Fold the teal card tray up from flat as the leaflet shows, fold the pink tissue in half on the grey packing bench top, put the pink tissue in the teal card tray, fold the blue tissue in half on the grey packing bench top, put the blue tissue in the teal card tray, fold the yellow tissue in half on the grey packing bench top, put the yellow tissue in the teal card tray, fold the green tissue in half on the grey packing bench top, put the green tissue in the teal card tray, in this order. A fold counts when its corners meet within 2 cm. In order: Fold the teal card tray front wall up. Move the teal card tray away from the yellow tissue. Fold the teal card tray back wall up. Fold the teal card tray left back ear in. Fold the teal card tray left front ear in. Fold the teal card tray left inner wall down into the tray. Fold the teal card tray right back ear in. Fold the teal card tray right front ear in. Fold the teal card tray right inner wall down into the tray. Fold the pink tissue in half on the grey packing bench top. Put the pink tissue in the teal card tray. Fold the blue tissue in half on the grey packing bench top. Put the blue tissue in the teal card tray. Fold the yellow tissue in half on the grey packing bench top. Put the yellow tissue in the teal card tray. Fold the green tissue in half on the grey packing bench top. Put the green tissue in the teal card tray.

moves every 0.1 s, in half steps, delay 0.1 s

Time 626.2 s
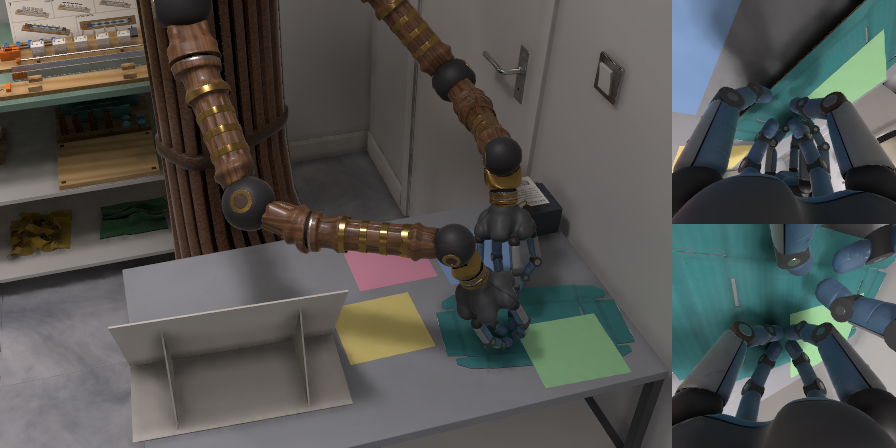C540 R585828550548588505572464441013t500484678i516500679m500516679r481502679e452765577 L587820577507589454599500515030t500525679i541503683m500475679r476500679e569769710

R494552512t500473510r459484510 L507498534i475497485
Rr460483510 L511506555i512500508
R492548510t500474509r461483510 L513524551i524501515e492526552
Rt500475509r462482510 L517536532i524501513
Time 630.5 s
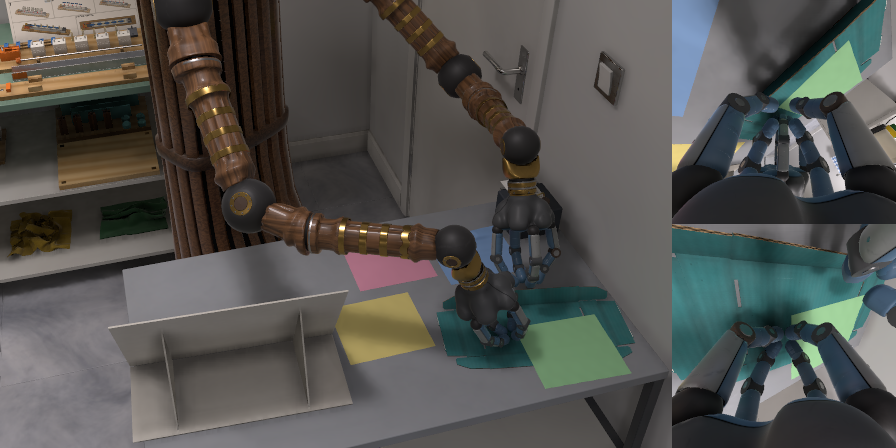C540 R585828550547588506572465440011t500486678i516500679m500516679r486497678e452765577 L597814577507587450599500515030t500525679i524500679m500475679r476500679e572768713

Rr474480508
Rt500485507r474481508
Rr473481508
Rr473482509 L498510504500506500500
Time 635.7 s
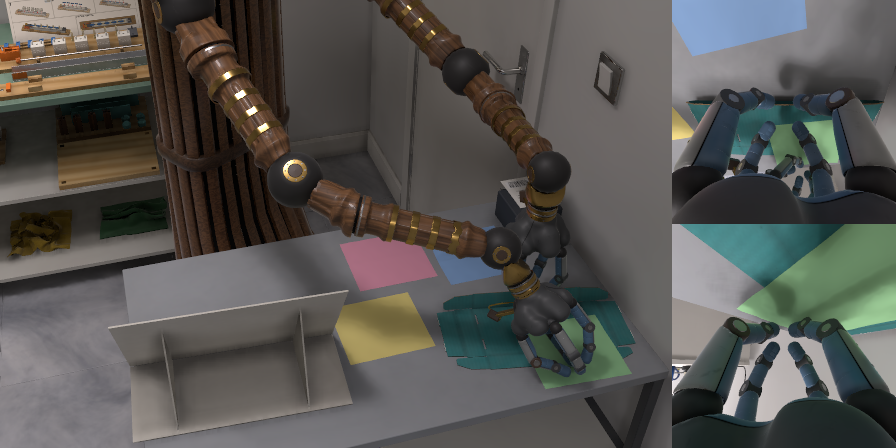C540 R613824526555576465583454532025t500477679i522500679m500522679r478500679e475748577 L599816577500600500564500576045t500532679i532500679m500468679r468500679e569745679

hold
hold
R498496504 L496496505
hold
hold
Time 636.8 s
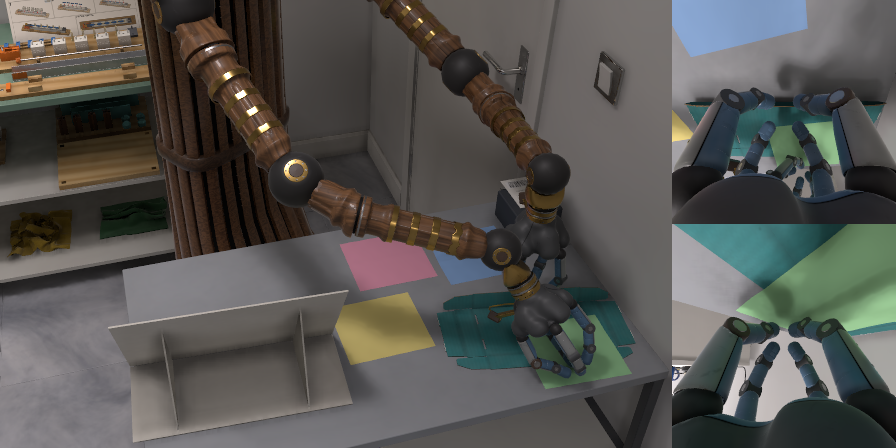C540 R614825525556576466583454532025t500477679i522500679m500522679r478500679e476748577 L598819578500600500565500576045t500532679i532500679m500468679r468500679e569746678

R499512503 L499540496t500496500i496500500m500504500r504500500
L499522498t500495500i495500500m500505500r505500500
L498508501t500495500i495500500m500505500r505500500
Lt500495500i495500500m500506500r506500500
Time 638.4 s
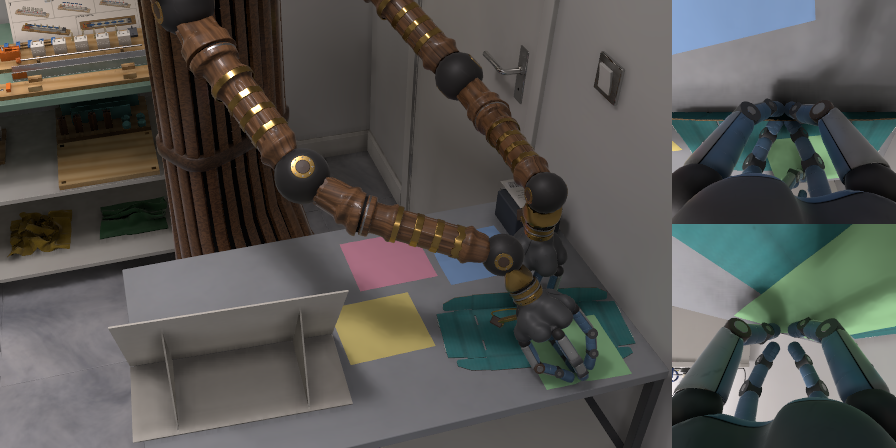C540 R615827525556575465583454532024t500479679i522499679m500522679r478500679e478747579 L599828576500600500564500577008t500514679i512501679m500487678r487500679e565746675

Rt500493503i502500501 Lt500476483i466499473r535501473
Li467499474
hold
hold
Rt500493503 L497498507
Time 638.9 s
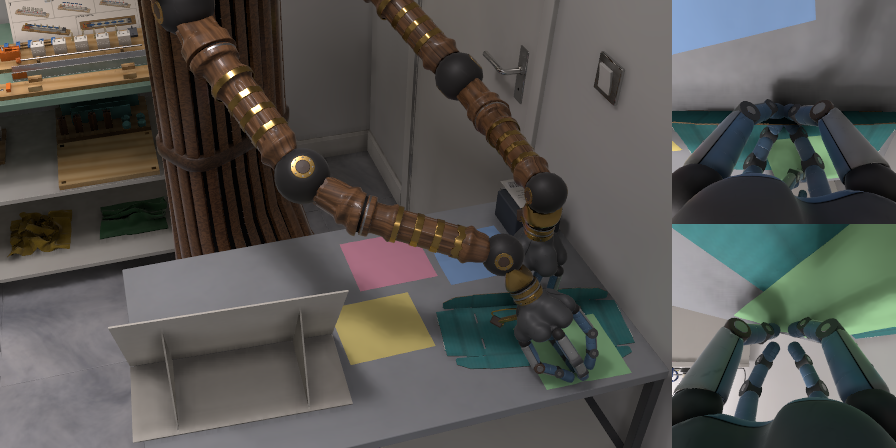C540 R615827525556575465583454532024t500479679i522500679m500522679r478500679e478747579 L599828576500600500564500577002t500511677i510501677m500489677r490500677e565746675

L495496511
Rt500492503 L494496516500498500500
L491496523500496500500
Ri502501501 L491496526500496500500
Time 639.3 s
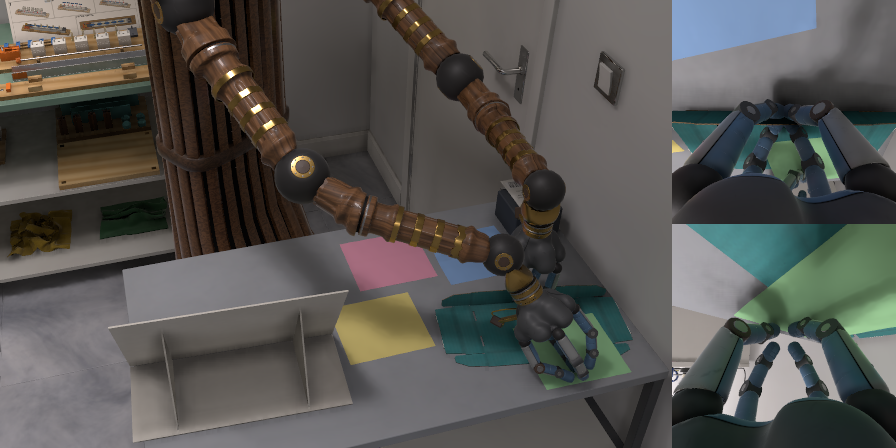C540 R615827525556575465583453532024t500478679i522500679m500522679r478500679e478747579 L598828579500600500563500578002t500511677i510501677m500489677r490500677e566748678

L490496524500496500500
Rt500492503 L490496524e509506516
Ri501500500 L491494523500496500500
L491494523
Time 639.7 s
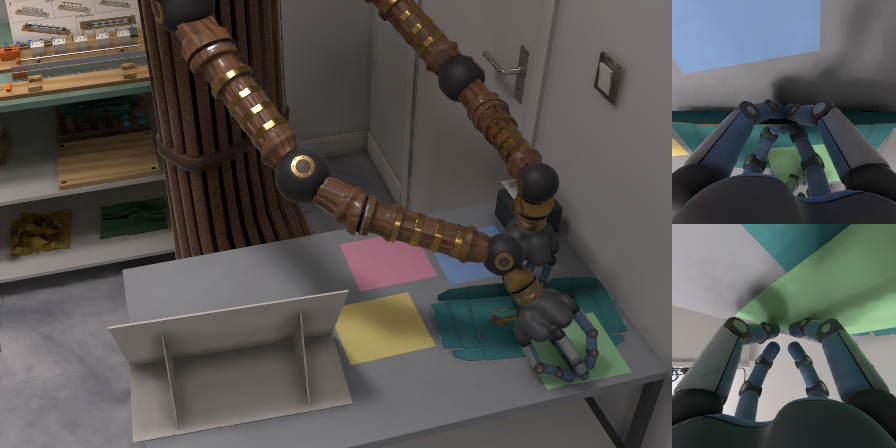C540 R615827525556575465583453532025t500478679i523500679m500522679r478500679e478747579 L596827583500600499561500579002t500511677i510501677m500489677r490500677e568753685

L490498524501496502500
L491496523
Ri500499500 L491494523501496502500
L490494524502496499500
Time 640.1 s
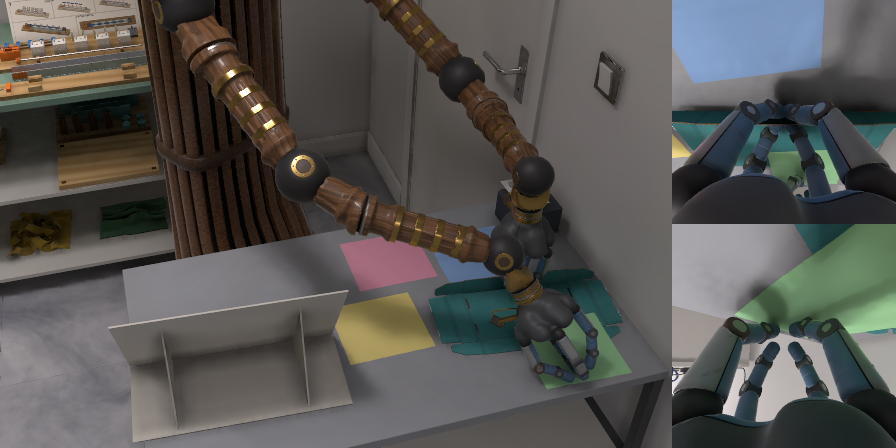C540 R615827525556575465583453532025t500478678i523500679m500522679r478500679e478747579 L594826588500600499559501581002t500511677i510501677m500489677r490500677e569756690

Ri499500500 L491494523502496499500
L490496521501496502500
L491496523501496502500
Rt500492504 L491494523500496500500i467498474m501533475r534502473
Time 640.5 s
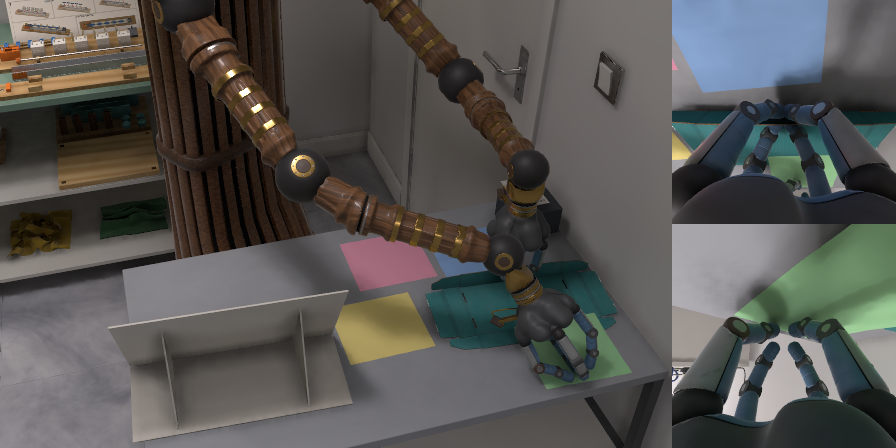C540 R615827525556575465583453532025t500478678i522500679m500522679r478500679e478747579 L593825593500600500556500583002t500511677i510501677m500489677r490500677e570760695

L491492523
L491494523500496500500
L489494522
L490494521501496502500
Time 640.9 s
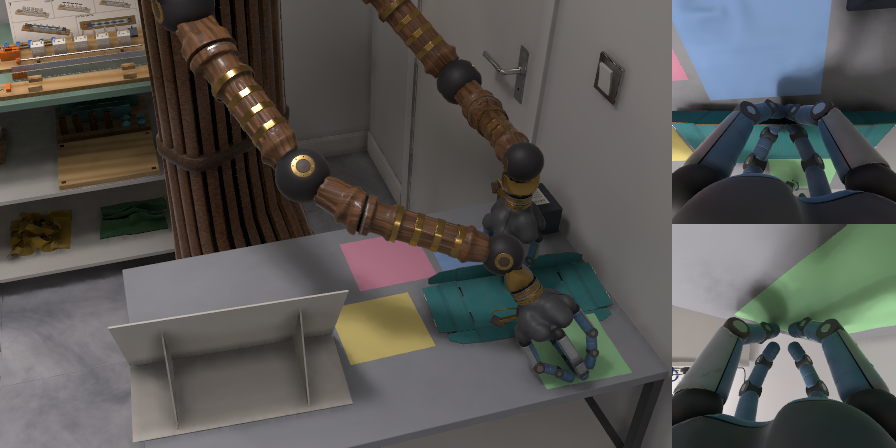C540 R615827525556575465583453532025t500478679i522500679m500522679r478500679e478747579 L591824598500600499553501585002t500511677i510501677m500489677r490500677e570764700

L490494521
L490494521502496499500
L491494523502496499500
L491494523500496500500
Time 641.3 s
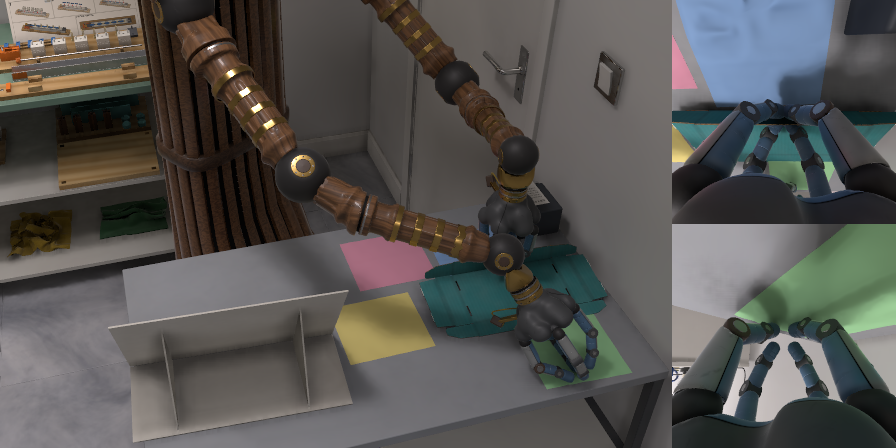C540 R615827525556575465583453532025t500478679i522500679m500522679r478500679e478747579 L589823602500600500551500586002t500511677i510501677m500489677r490500677e569767704

L490494521
L492496517501498502500
Rt500491503 L495496511
hold
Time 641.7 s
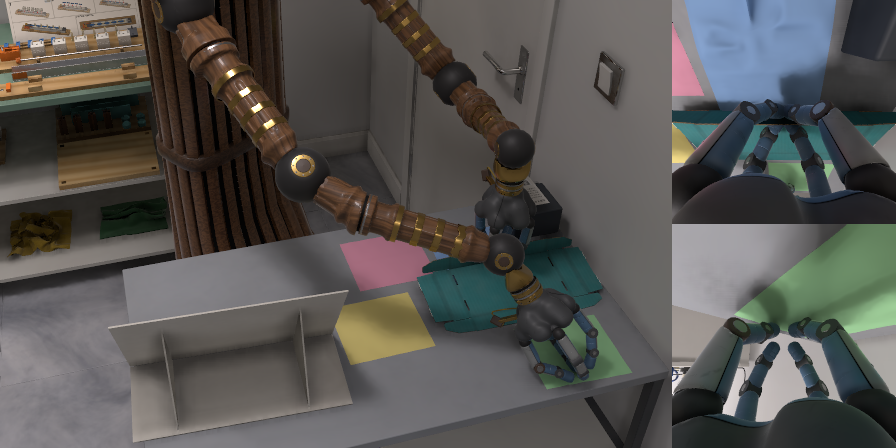C540 R615827525556575465583454532025t500478679i522500679m500522679r478500679e478747579 L588822606500600499549501587002t500511677i510501677m500489677r490500677e568769708

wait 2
Rt500492504 L498498501
hold
R495500503 L498490501
R494488502 L498478501
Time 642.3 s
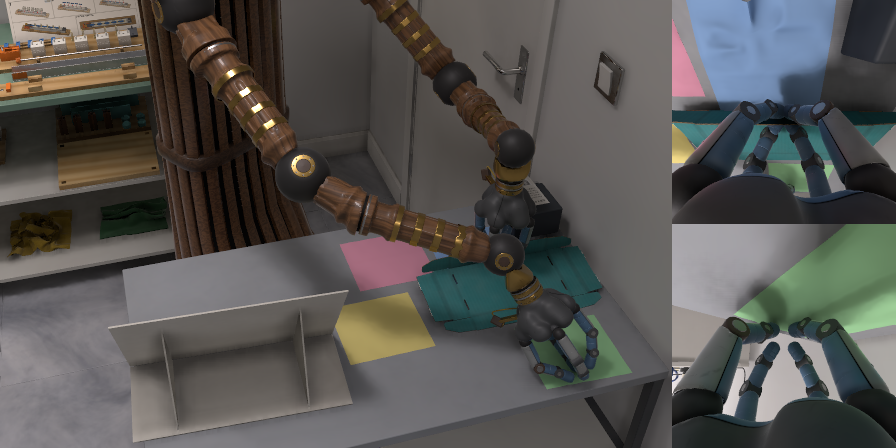C540 R615827525556575465583453532025t500478679i522500679m500522679r478500679e479747579 L587822606500600500549500587002t500511677i510501677m500489677r490500677e568769708

R494468502e498484487 L496460501500496500500
R497446502t500496502 L493442500502492499500
R492416503504500502500t500510498i495500500m500495500r505500500 L486434497502490499500e516476484
R481390508512500504500t500513497 L476434497500490500500e525468487
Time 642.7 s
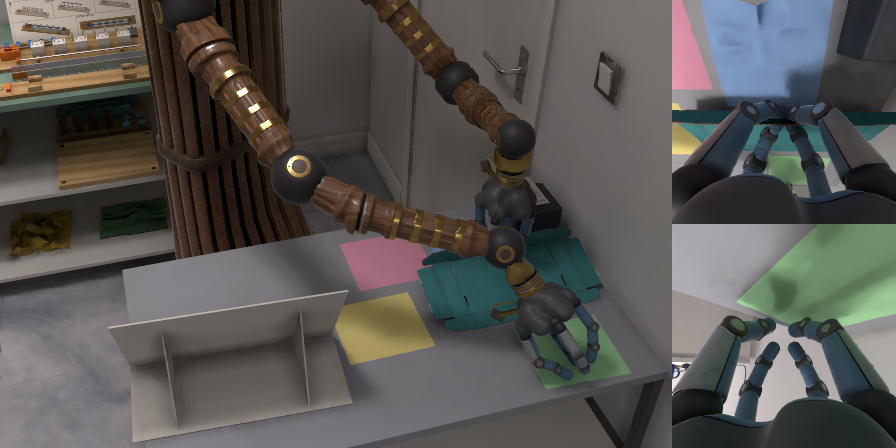C540 R615823525556575465583454532033t500470682i522500679m500522679r478500679e476745576 L587816606500600500547500588002t500511677i510501677m500489677r490500677e570768707

R462380512517498508500t500511497i495500500m500495500r505500500 L464442498500490500500e530462491
R439386520520498508500t500507497i494500498m500495498r505500498 L454448497500488500500e533458492
R417402528520498508500t500509495i488500493m500488494r511500494 L447458497501488502500t499478485i467497474m502532476r534503473e532458493
R402420534520498508500t500500501i500499500m500499500r501500500 L441466499501490502500e529460492
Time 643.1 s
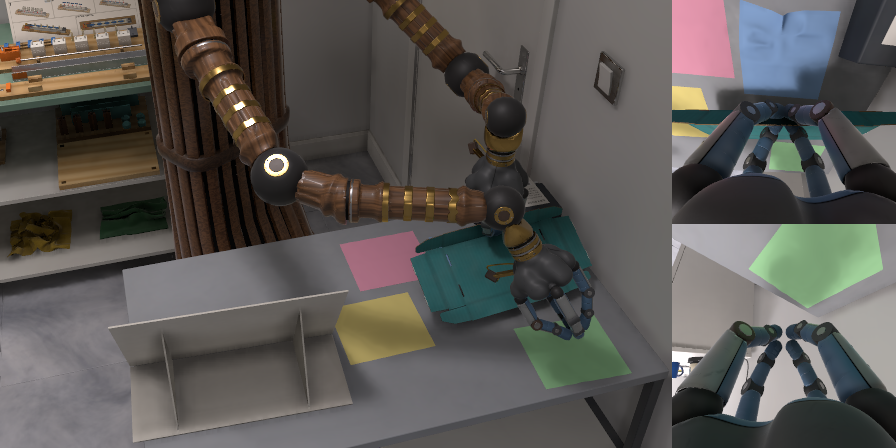C540 R607797528553581473585454527013t500484679i516500679m500517679r483500679e466738565 L580801605501600500539500592002t500511677i510501677m500489677r490500677e575761706

R392438538523498509500t500497502i504500502m500503502 L436472503499490503500e525462495
R385452540523500509500 L434480506499488503500e524464496
R380462541521498510500r498500501 L435484511501488502500e524464496
R379470542521498510500 L434488514501490502500e523462494
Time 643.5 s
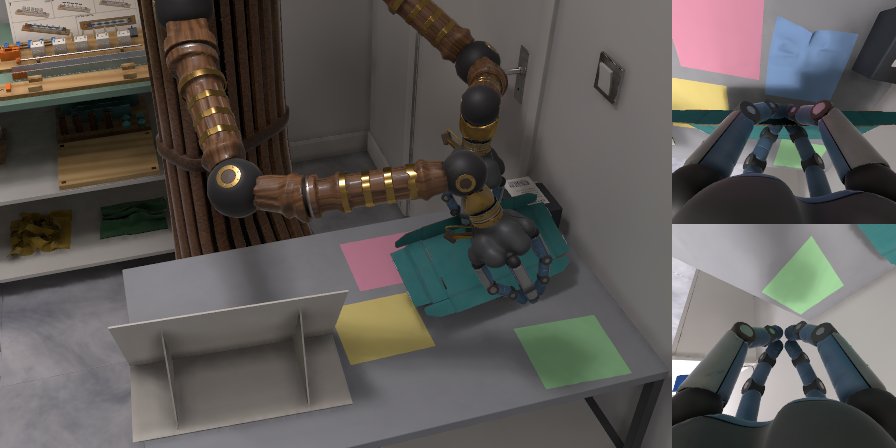C540 R584783536549586485587454520012t500484679i516500678m500515679r485500678e446739557 L566795605501600500531500595002t500511677i510500677m500489677r490500677e581753705

R379478542521498510500 L435492515499490503500e522462497
R377484543521498510500 L435494518499488503500e522460497
R375488544521498510500 L437496524499488503500e523458499
R375492544523498509500 L436496527499490503500e524454496
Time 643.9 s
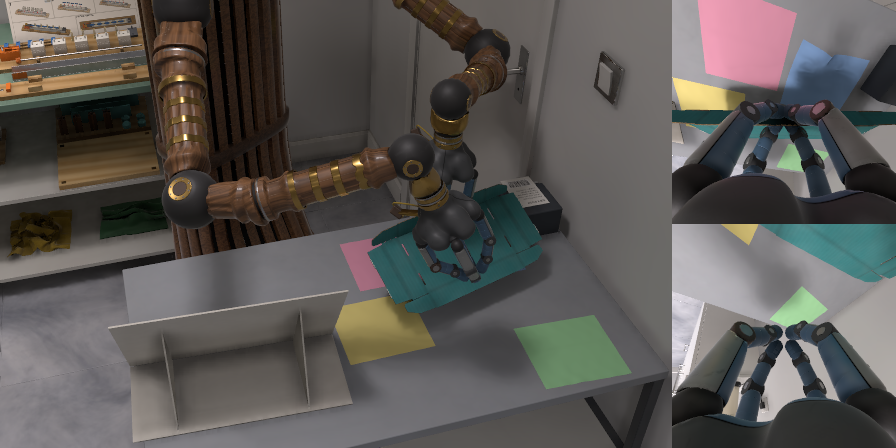C540 R560779544545589496588456516013t500484679i516500679m500516679r484500679e426744556 L554794608501600500524500597002t500511677i510500677m500489677r490500677e586745705

R377494543523498509500 L437498529501490502500e522452492
R377496543521498510500 L439498532501488502500e516458491
R377500543521498510500 L441500534501488504500e505484497
R375502544521498510500 L441502538501490504500e496510501
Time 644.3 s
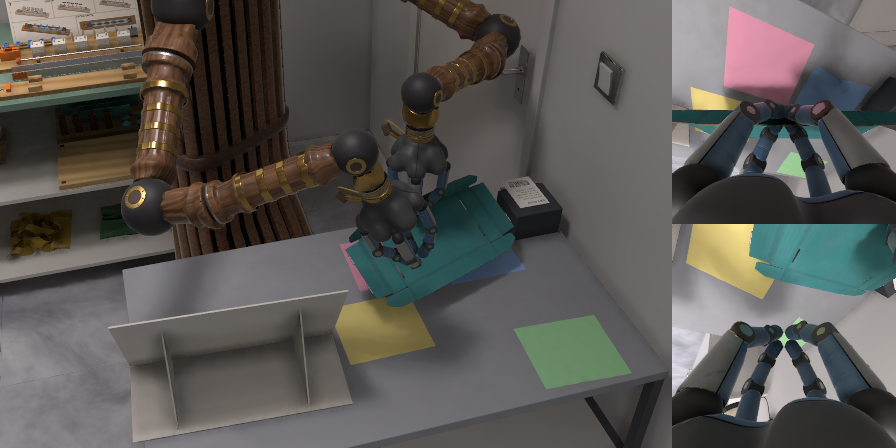C540 R533777553541591510590458510013t500484679i516500679m500516679r484500679e405751560 L540793614501600500516500599002t500511677i510500677m500489677r490500677e591735703

R375504544521498510500 L442500540501490502500e499502498
R377504543521498510500e411506530 L445500543500488500500e505480494
R377506543522498511500e402488526 L458500534e507482495
R375508544522498511500e396476528 L481500518501496502500t499478485r535504472e502496499
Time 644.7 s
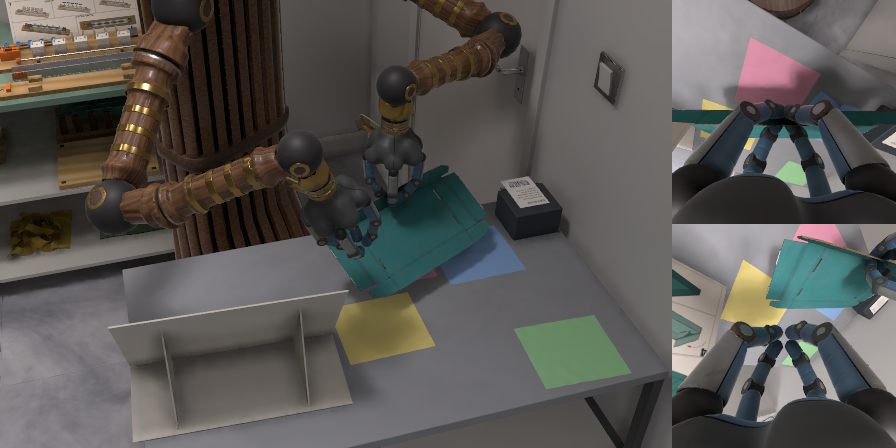C540 R503778564536590524593462503013t500484679i516500679m500516679r484500679e385757568 L526793623501600500506500600002t500511677i510500677m500489677r490500677e591734703

R403506535517498508500e414468520
R454502517e459474504
L503500501
R501500502502498503500
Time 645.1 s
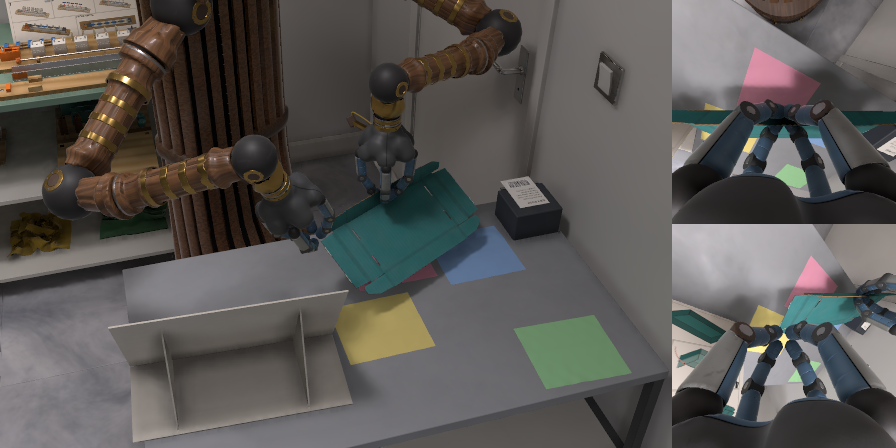C540 R483779571532589534594466500013t500484679i516500679m500516679r484500679e367753574 L523794625500600500504500600002t500511677i510501677m500489677r490500677e591733703

hold
B499499497
B496496487
B492492473
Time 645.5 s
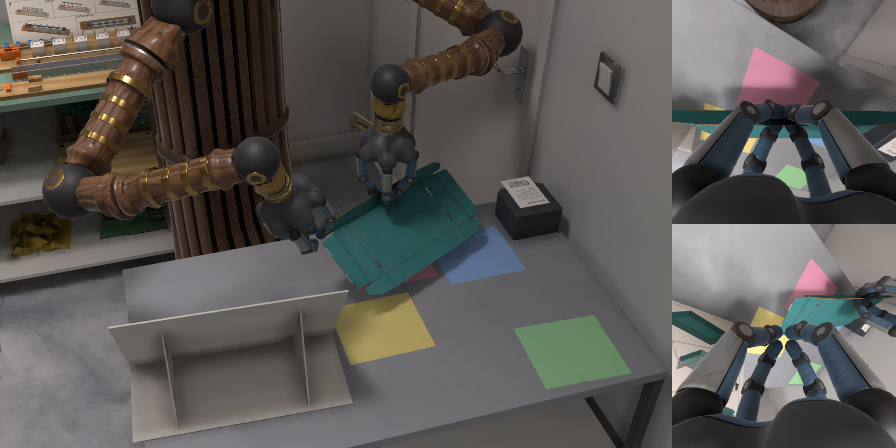C540 R483779571530589535595467500013t500484679i516500679m500516679r484500679e366752573 L523794624500600500504500600002t500511677i510501677m500489677r490500677e591733702

B488488460
B485485449
R497498502 B482483440
B480481432
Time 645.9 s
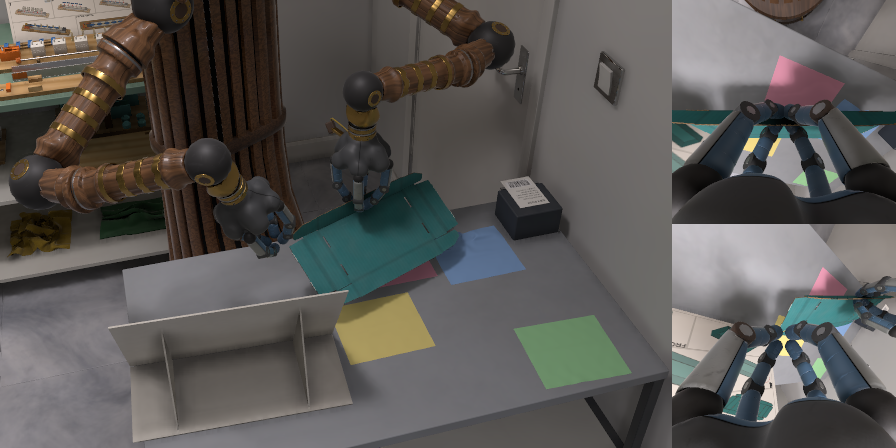C540 R459779567534589531594468490013t500484679i516500679m500516679r484500679e344752582 L506794615500600500516500599002t500511677i510501677m500489677r490500677e582733685

B479480428
B478480426
R502498503 B478480428
B480481432
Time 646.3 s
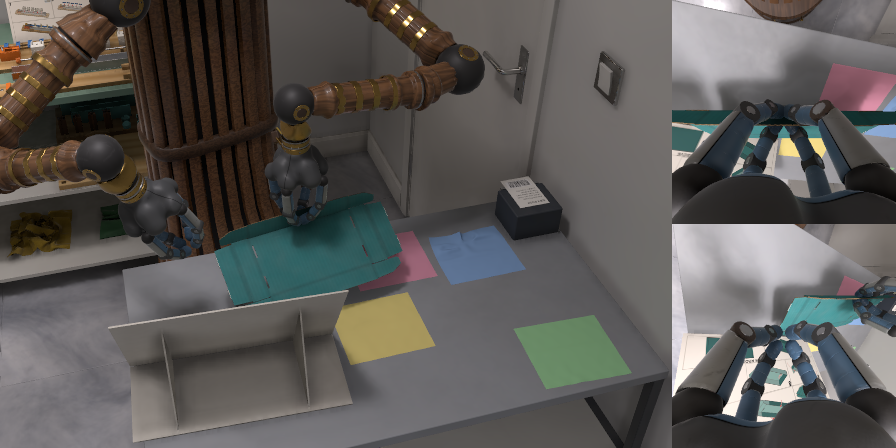C540 R415779566540588523589467470013t500484679i516500679m500516679r484500679e306752606 L470794604500600500536500593002t500511677i510501677m500489677r490500677e560733655

B482483439
R504498502500500500500 B485486449
L504498502498500501500 B489489461
B493492474
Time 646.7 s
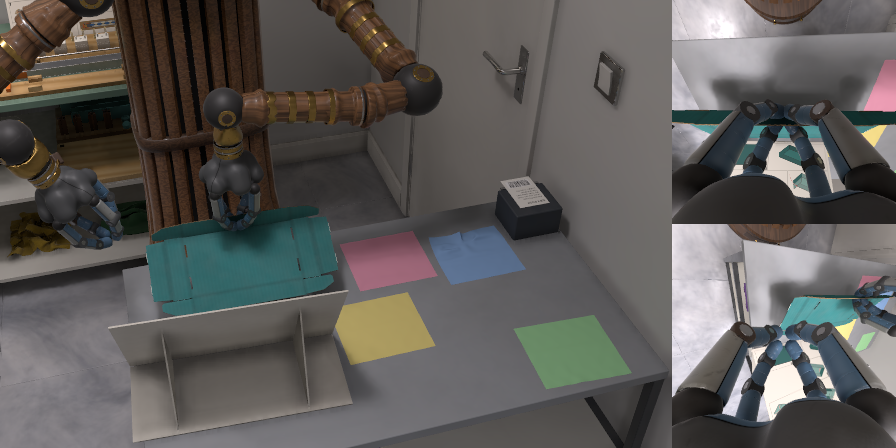C540 R377779574544588515582467454013t500484679i516500679m500516679r484500679e278752633 L439794600500600500553499585002t500511677i510501677m500489677r490500677e537733634

B497496487
hold
hold
hold
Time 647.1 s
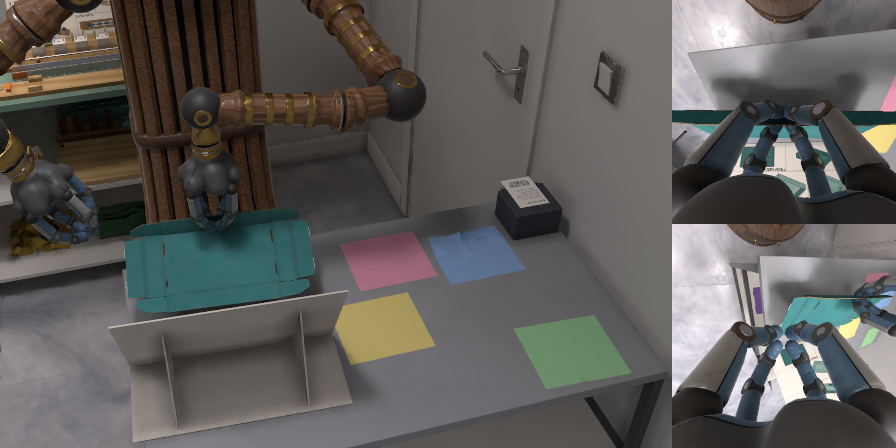C540 R368779577545588513580467449013t500484679i516500679m500516679r484500679e271752640 L430794600500600500557500582002t500511677i510501677m500489677r490500677e530733630

L498498504
hold
hold
hold
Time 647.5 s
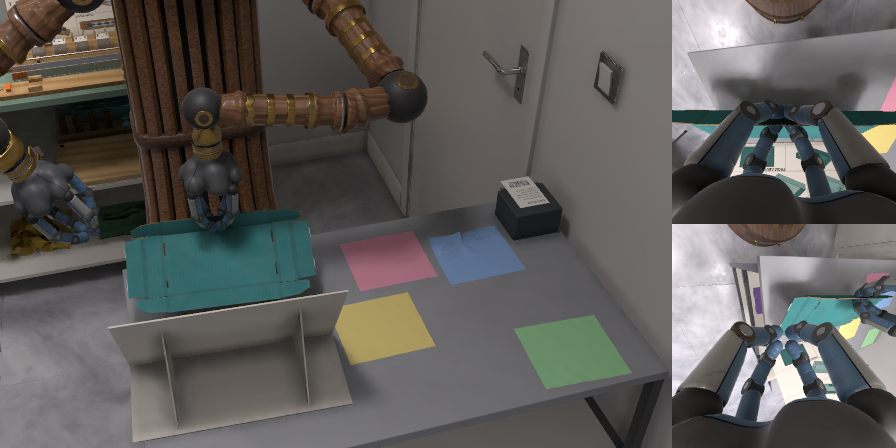C540 R368779577545588513580467450013t500484679i516500679m500516679r484500679e271752641 L430794600500600500557500582002t500511677i510501677m500489677r490500677e530733629

hold
R512512511 L510506536500498500500
R522526519 L517516571500494500500
R529530524 L519534577500494500500
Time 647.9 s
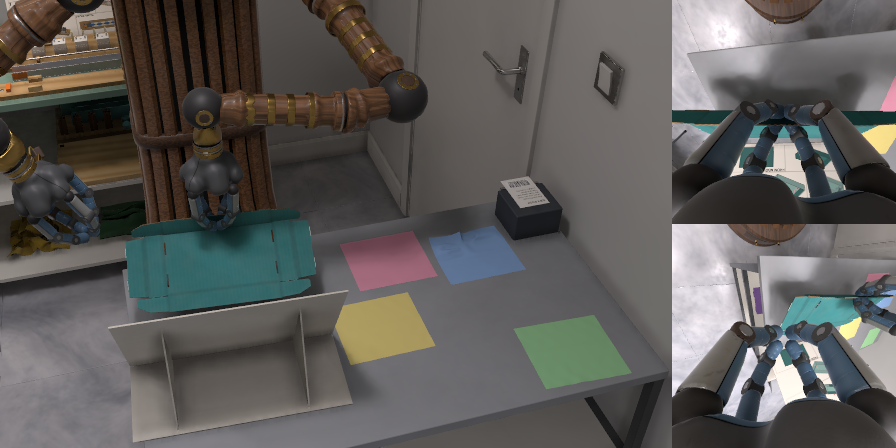C540 R369780577545588513580467450013t500484679i516500679m500516679r484500679e271753641 L431794603500600500556500583002t500511677i510501677m500489677r490500677e531734631

R529530521 L517552564500494500500t499478485i467496474m503531477r535505472
R528532520 L510568546500494500500e513536533
R526532521 L507576532500494500500e508534529
R526532521 L506582520500494500500e502536528
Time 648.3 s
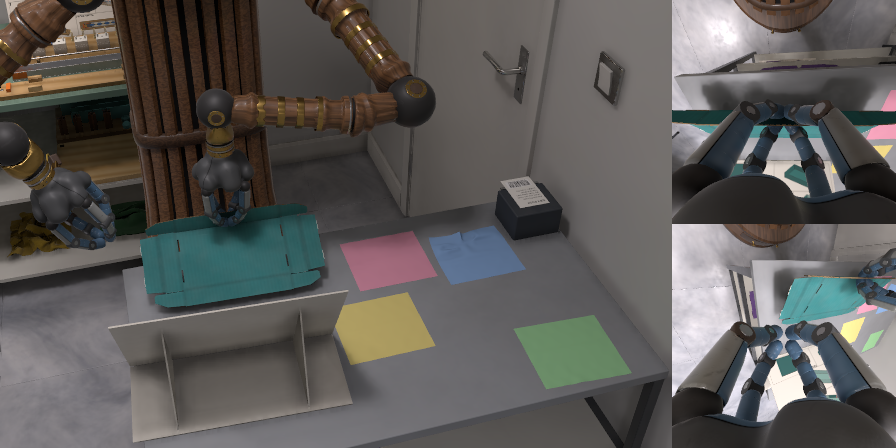C540 R375788581545588513580467450013t500484679i516500679m500516679r484500679e274758643 L434805616500600499552501585002t500511677i510500677m500489677r490500677e536742639

R526532521500502500500 L503580512500494500500e500536524
R528530520 L503564508e497526517
R528530520 L502546503500498500500t499478485r535505471
R527530522 L501532502t499478485
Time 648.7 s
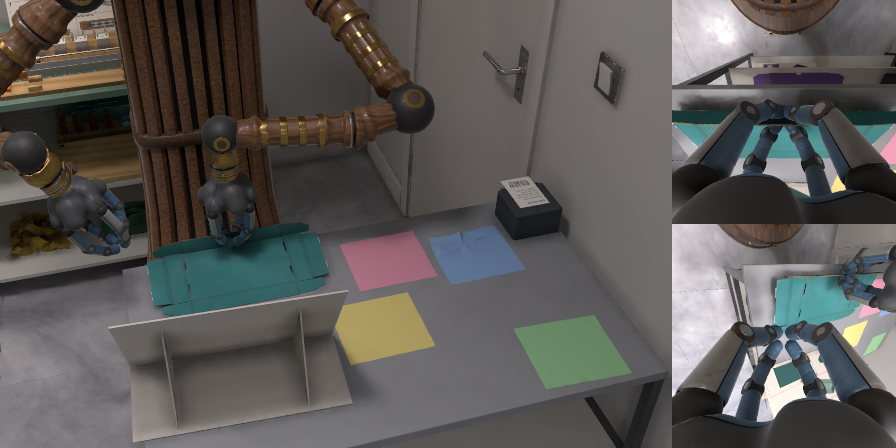C540 R380794585545588513579467449013t500484679i516500679m500516679r484500679e277763645 L435821619500600500549500587002t500511677i510500677m500489677r490500677e536749644

R525528522 L501526502t499478485
R516516513 L502514503t499478485
R506504505 Lt499478485
Lt499478485
